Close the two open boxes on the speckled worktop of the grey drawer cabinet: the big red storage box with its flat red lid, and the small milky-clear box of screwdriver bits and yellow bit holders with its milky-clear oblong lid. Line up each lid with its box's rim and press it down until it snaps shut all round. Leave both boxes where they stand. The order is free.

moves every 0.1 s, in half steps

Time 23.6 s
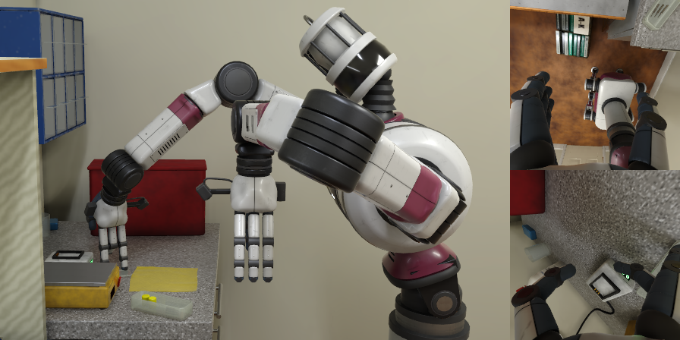C511 R406615608462582543554557438054t500463634i523603629m500535635r477601630e488520604 L500587501500600500497500600126t500576645i523426647m500426647r477426647e521525425

R484504509502462502500r500505494
R486504511502462502500i500496503r500505493
R488504511502462502500r500505493
R488504511502462502500r500505493
R490504512502462502500i500497503r500505492
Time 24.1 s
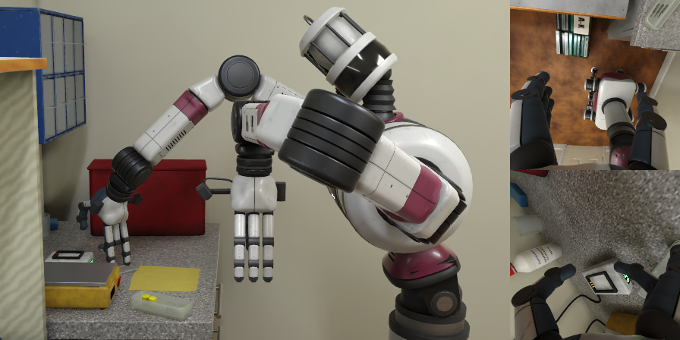C511 R402615610451582528571557459054t500463634i523603628m500535635r477602630e490517612 L500587501500600500497500600126t500576645i523426647m500426647r477426647e521525425

R492504512502462502500i500496503r500503495
R492502512502462502500r500503494
R494502511502462502500r500504493e507498544
R494504513503462504500i500496504r500505493e508502551
R496504513501462504500i500496504r500506492e508504551
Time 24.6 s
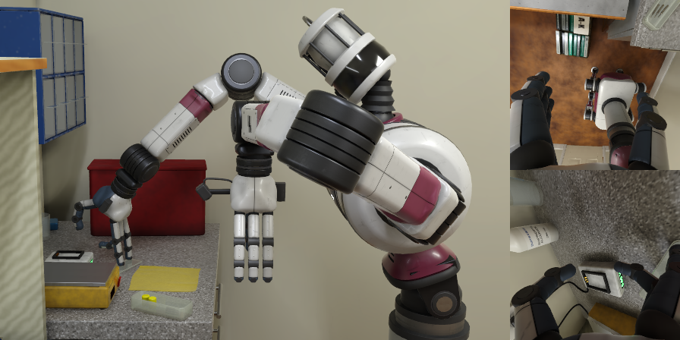C511 R401615612444582511581557485054t500463634i523602630m500535635r477603629e491516624 L500587501500600500497500600126t500576645i523426647m500426647r477426647e521526425

R499504515500462502500i500496504r500506491
R501504514500462502500i500498502r500507490
R501504514500462502500r500508489
R505504517500462502500i500499501r500508489
R505494515500470502500r500508488
